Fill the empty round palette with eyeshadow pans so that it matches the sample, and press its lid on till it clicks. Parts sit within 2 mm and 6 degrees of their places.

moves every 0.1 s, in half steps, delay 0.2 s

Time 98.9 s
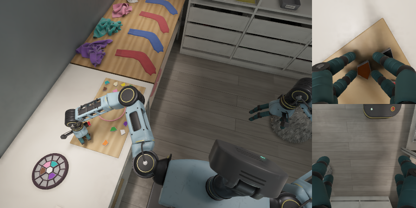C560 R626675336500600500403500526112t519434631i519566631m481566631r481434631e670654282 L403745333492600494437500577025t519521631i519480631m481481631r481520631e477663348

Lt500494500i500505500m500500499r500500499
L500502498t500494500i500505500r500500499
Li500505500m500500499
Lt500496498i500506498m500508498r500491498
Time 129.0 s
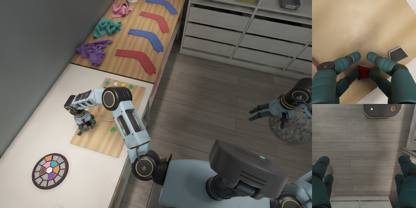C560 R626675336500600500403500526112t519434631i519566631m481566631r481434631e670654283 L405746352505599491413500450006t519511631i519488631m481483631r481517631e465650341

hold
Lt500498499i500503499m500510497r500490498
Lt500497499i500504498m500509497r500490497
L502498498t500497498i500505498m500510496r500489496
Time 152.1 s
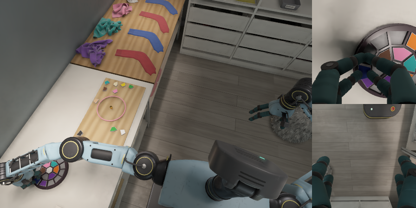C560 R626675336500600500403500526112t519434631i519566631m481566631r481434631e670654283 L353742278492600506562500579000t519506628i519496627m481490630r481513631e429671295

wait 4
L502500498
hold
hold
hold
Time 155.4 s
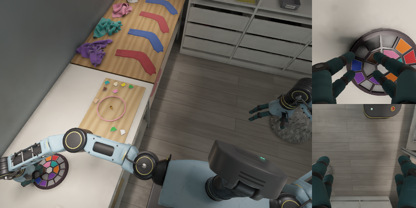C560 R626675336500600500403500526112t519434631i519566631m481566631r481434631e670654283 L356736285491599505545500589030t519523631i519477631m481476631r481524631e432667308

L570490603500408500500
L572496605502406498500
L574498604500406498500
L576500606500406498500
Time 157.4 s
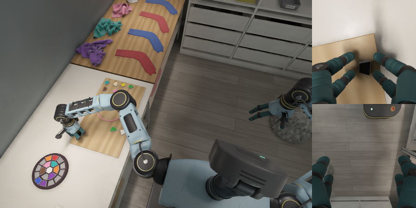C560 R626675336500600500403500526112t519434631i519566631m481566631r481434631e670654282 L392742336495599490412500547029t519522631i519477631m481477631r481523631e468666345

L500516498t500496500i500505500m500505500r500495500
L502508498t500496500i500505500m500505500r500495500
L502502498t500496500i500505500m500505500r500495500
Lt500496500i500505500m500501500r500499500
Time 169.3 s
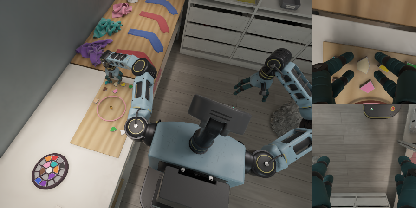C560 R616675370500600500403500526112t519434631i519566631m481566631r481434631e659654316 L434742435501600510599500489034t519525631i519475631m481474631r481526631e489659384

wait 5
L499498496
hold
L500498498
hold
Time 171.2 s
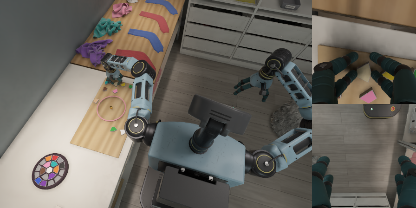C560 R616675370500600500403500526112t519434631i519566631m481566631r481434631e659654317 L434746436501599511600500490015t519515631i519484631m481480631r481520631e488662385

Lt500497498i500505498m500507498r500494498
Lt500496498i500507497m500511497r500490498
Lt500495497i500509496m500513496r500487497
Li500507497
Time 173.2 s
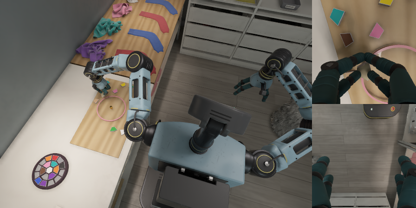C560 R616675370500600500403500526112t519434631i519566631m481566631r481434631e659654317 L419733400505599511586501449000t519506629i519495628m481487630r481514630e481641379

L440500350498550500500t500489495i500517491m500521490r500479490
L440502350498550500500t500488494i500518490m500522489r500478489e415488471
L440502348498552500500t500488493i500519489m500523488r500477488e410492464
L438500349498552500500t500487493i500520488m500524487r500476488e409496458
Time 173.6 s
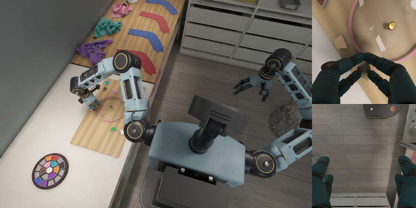C560 R616675370500600500403500526112t519434631i519566631m481566631r481434631e659654317 L408733374508599509566501425000t519506629i519495628m481487630r481514630e467638375

L438500349498550502500t500486492i500521487m500525486r500475486e410506453
L438500349498550502500i500522486m500526485r500474486e411512449
L438500349496550503500t500485492i500523485m500527485r500473485e413518445
L435500347496550501500t500485491i500524484m500528483r500472484
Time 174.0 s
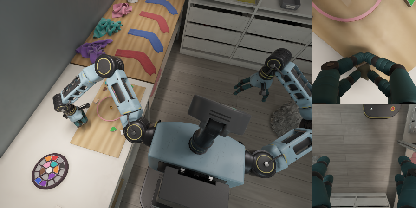C560 R616675370500600500403500526112t519434631i519566631m481566631r481434631e659654317 L397733348510599506540502408000t519505629i519495628m481487630r481514630e450638366

L435500347498550500500
L435502347498552502500
L435502347498552502500t500484491r500471484
L435504347498550502500i500525483m500529482r500471483
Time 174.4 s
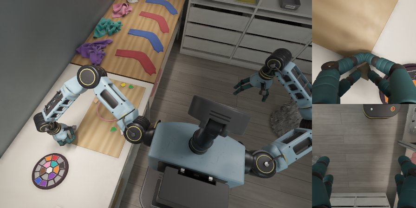C560 R616675370500600500403500526112t519434631i519566631m481566631r481434631e659654317 L386733321512599502510501400000t519505628i519495628m481487630r481514630e434643354

L436508349498550502500
L439516359499546504500
L445524376499542504500
L461532408498532502500
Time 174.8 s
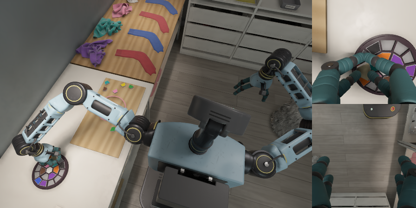C560 R616675370500600500403500526112t519434631i519566631m481566631r481434631e659654317 L374734294512599499479501402000t519505628i519495628m481487630r481514630e422657339

L474536438498522502500m500529483
L488534468
L493526485
hold
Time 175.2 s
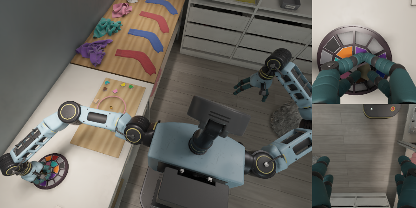C560 R616675370500600500403500526112t519434631i519566631m481566631r481434631e659654317 L368740279511599497461501408000t519505628i519495628m481487630r481514630e418669329

L500506498i500524484
hold
hold
hold
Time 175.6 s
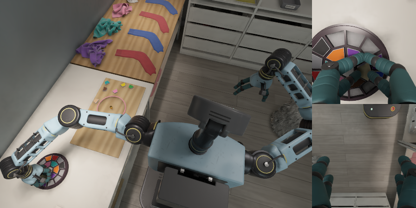C560 R616675370500600500403500526112t519434631i519566631m481566631r481434631e659654317 L367743278510599496461501408000t519505628i519495628m481487630r481514630e418670328

L502498500501500504500
L502500502
L502500502501500504500
L502500500
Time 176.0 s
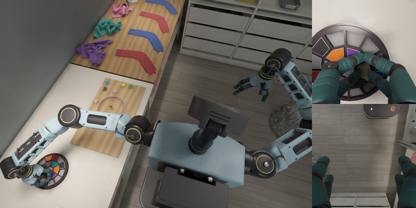C560 R616675370500600500403500526112t519434631i519566631m481566631r481434631e659654317 L367743279508600497461500408000t519505628i519495628m481487630r481514630e418669329

L502502498
L502504498
L502506498
L502506498
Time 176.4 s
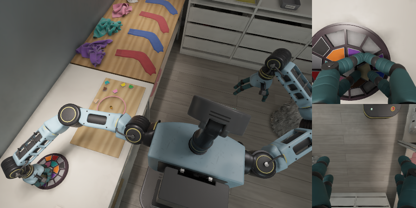C560 R616675370500600500403500526112t519434631i519566631m481566631r481434631e659654317 L367744279508600497461500408000t519505628i519495628m481487630r481514630e418669329

hold
L502502498
hold
hold
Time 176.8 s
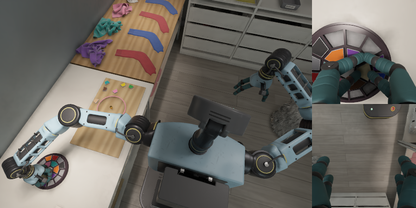C560 R616675370500600500403500526112t519434631i519566631m481566631r481434631e659654317 L367745279508600497461500408000t519505628i519495628m481487630r481514630e418669329

hold
hold
L504500499
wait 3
Lt500485491m500528483
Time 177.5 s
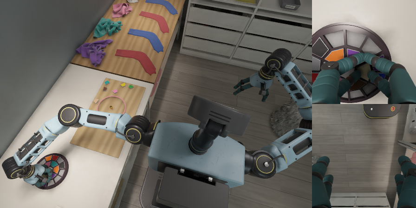C560 R616675370500600500403500526112t519434631i519566631m481566631r481434631e659654317 L367745279508600496461500408000t519505628i519495628m481487630r481514630e418669329

Lt500492495i500515490m500520489r500479489
Lt500507500i500497499m500503497r500496497
Lt500517503i500483503m500491501r500508501
Lt500516502i500481503m500488501r500510501
Lt500512502m500488502r500511502
Li500492501r500507501
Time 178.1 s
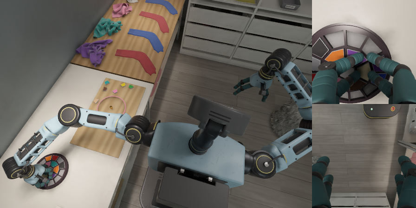C560 R616675370500600500403500526112t519434631i519566631m481566631r481434631e659654317 L367745279508600497461500408018t519519631i519484630m481483630r481518630e418669329

Lm500491502r500508502
L500500498m500492502r500508502
L500500498
L500496498m500495501r500505501
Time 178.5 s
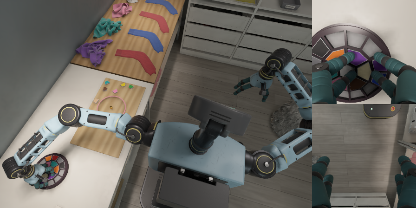C560 R616675370500600500403500526112t519434631i519566631m481566631r481434631e659654317 L367744279507600497461500408031t519524631i519477631m481477631r481523631e418669329

L502486498
L502476500m500498500
L508466511500498500500m500502500r500498500
L517462527500496500500m500504499r500497499
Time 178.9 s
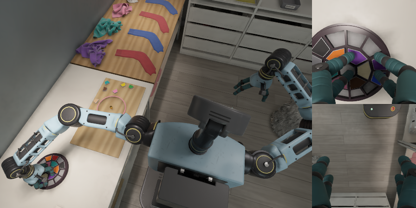C560 R616675370500600500403500526112t519434631i519566631m481566631r481434631e659654317 L367743279508600497461500408031t519524631i519477631m481473632r481527632e418668330

L534464555500490500500
L548470585500484500500m500502500
L563476612502478500500m500501500r500499500
L575482631502474498500e563404580
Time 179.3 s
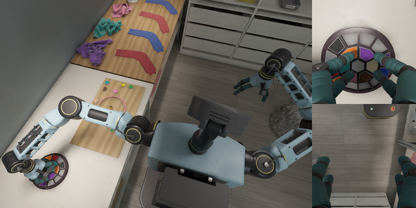C560 R616675370500600500403500526112t519434631i519566631m481566631r481434631e659654317 L372737287507600497466499406031t519524631i519477631m481476631r481524631e421658338

L581490640501472496500
L583494643501472496500
L581498644499472496500
L581498642501472496500
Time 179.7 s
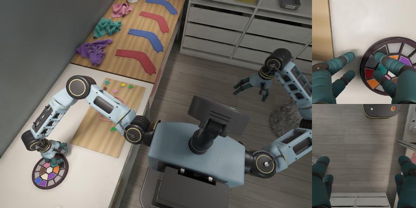C560 R616675370500600500403500526112t519434631i519566631m481566631r481434631e659654317 L385734312507600498482500402031t519524631i519477631m481476631r481524631e434642353

L581500642501472496500
L581498642502472498500
L581498642502470498500e599478551
L581498642502470498500e600484545
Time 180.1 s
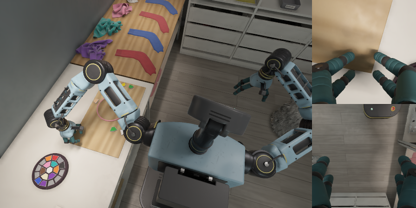C560 R616675370500600500403500526112t519434631i519566631m481566631r481434631e659654317 L399734337508600499499500400031t519524631i519477631m481476631r481524631e451636366

L581498642502472498500e599492539
L579500642502472498500e600500535
L579500642502472498500e596506527
L579500642504470497500
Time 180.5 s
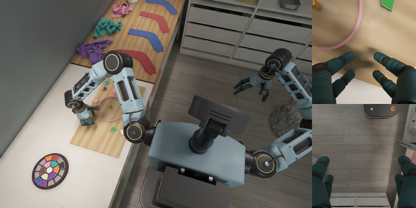C560 R616675370500600500403500526112t519434631i519566631m481566631r481434631e659654317 L414734363508600501517499401031t519524631i519477631m481476631r481524631e469634373

L579498642504472497500
L579498642504472497500
L579498642502472498500e572526513
L579500642502470498500e561530511
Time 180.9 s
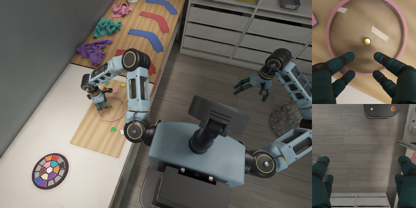C560 R616675370500600500403500526112t519434631i519566631m481566631r481434631e659654317 L427734389509600503534500406031t519524631i519477631m481476631r481524631e486637377

L579502644504472499500e551534511
L577506642504472499500e541540511
L573512631504474499500
L564518614504476497500
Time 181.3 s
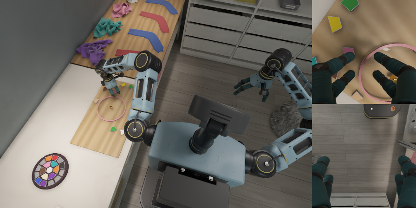C560 R616675370500600500403500526112t519434631i519566631m481566631r481434631e659654317 L441735414508600504550499413031t519524631i519477631m481476631r481524631e496643379

L548524585504482497500
L531528555504488499500
L516526530
L506522511
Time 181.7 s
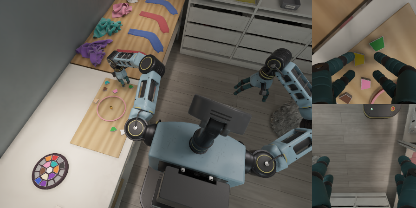C560 R616675370500600500403500526112t519434631i519566631m481566631r481434631e659654317 L450739431508600505560499420031t519524631i519477631m481476631r481524631e498652382

L500514502
hold
hold
hold
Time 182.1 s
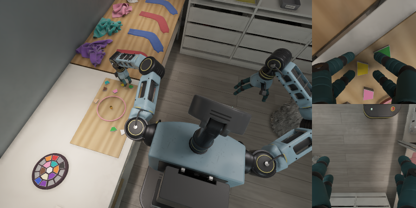C560 R616675370500600500403500526112t519434631i519566631m481566631r481434631e659654316 L451742433508599506560500420031t519524631i519477631m481476631r481524631e498654382

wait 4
L500498498
hold
hold
L498508500t500495500i500505500m500505500r500495500
L496518501500500498500
L496522501t500495500i500505500m500505500r500495500
L498518498t500495500i500505500m500505500r500495500
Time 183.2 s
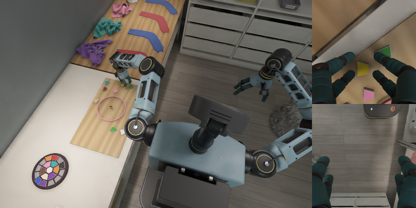C560 R616675370500600500403500526112t519434631i519566631m481566631r481434631e659654317 L451743433508599507560500420027t519522631i519479631m481478631r481522631e497655383

Lt500495500i500505500m500505500r500495500
L500502498t500495500i500505500m500505500r500495500
Lt500495500i500505500m500499500r500501500
Lt500495500i500505500m500499500r500501500
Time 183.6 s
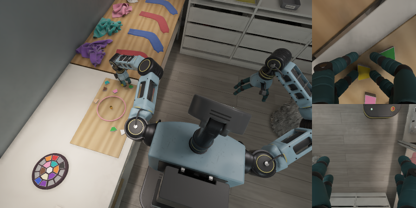C560 R616675370500600500403500526112t519434631i519566631m481566631r481434631e659654317 L450746433509599506560500420015t519515631i519484631m481483631r481517631e496656383

Lt500498499i500504499m500506498r500494498
Lt500497498i500506497m500511497r500489497
Lt500496498i500507497m500512497r500488497
hold
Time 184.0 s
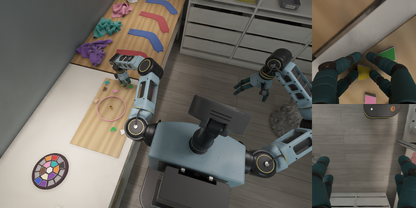C560 R616675370500600500403500526112t519434631i519566631m481566631r481434631e659654317 L450746433509599506560500420005t519511631i519489631m481484631r481517631e496656383

Lt500497499i500504498m500507497r500492497
L500500498t500497499i500504498m500509496r500491496
L500498498t500497499i500505498m500510496r500490496
L500492498t500496498i500506497m500512495r500489495
L500480498t500496498i500507497m500513495r500487495e496486499
L497468496t500495498i500508496m500514494r500486494
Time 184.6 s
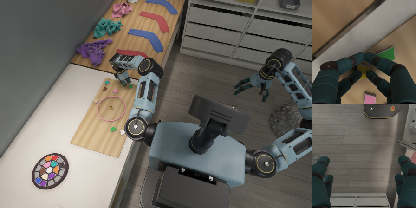C560 R616675370500600500403500526112t519434631i519566631m481566631r481434631e659654317 L451745433509599506560500420000t519507629i519494628m481488630r481512630e496656383

L491460485500498500500t500494497i500509495m500515493r500485493
L480456471i500510495m500516492r500484492
L463458444500496500500t500493497i500511495m500518492r500482492
L444462419500496500500t500492497i500512494m500519491r500481491
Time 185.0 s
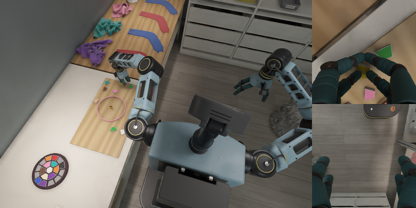C560 R616675370500600500403500526112t519434631i519566631m481566631r481434631e659654317 L450740432509599507561500421000t519507629i519495628m481488630r481512630e497651382

L424472394500494500500t500492496i500514493m500520490r500480490e475456488
L412480376498494500500t500491495i500515492m500521489r500479489e460460491
L406490367498492500500t500490495i500516491m500522488r500478488e446466492
L404496365498492500500t500489494i500516490m500523487r500477487e438476493
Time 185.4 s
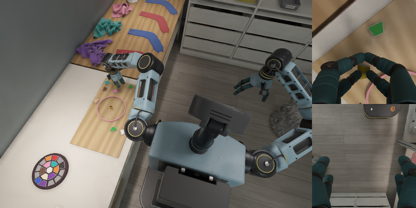C560 R616675370500600500403500526112t519434631i519566631m481566631r481434631e659654317 L439734417508599508563501422000t519506629i519495628m481488630r481512630e493643380

L404500365498492500500i500517489m500525486r500476486e428484493
L404500363498494500500t500488494i500518489m500526486r500474486e419490492
L404500363498494500500t500487493i500519488m500527485r500473485e412494488
L404500363498492500500i500520488m500528484r500472484e407500482
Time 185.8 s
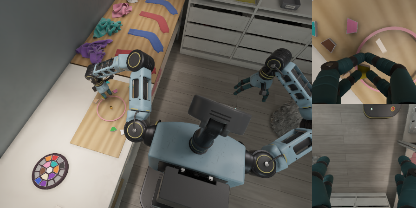C560 R616675370500600500403500526112t519434631i519566631m481566631r481434631e659654317 L422733394508599508567500426000t519506628i519496628m481488630r481512630e480639378

L404500363498492500500t500486492i500521486m500529482r500471482e402506477
L406500363498492502500t500485492i500522486m500530482r500470482e401510471
L406500363498492502500t500485491i500523485m500531481r500469481e398516466
L404500363498492502500t500484491i500524484m500532480r500468480e397524458
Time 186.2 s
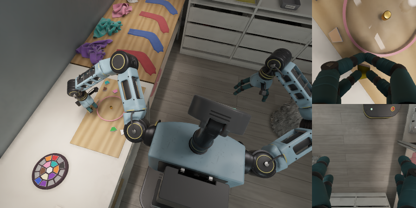C560 R616675370500600500403500526112t519434631i519566631m481566631r481434631e659654317 L405733370508599508570500428000t519506628i519496628m481488630r481512630e463639374

L404500363498492502500t500483491i500525483m500532479r500467479e397530450
L404500363498492502500t500483490i500525482m500533478r500467478e400536441
L406500363498492502500e402542433
L406500363498494502500e407548424
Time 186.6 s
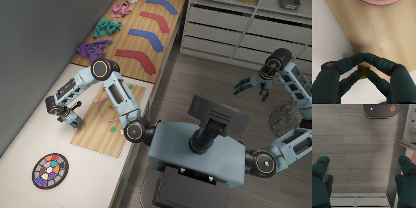C560 R616675370500600500403500526112t519434631i519566631m481566631r481434631e659654317 L388733346508599508573500432000t519506628i519496628m481488630r481512630e444644365

L406504363500494502500
L406508365500492502500
L412516374
L423524390498494502500
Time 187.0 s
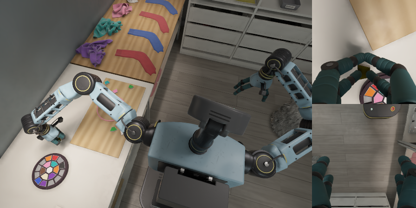C560 R616675370500600500403500526112t519434631i519566631m481566631r481434631e659654317 L371733322508599509576499435000t519506628i519496628m481488630r481512630e427654349

L444532417499496504500
L465536443
L482532471
L492526487
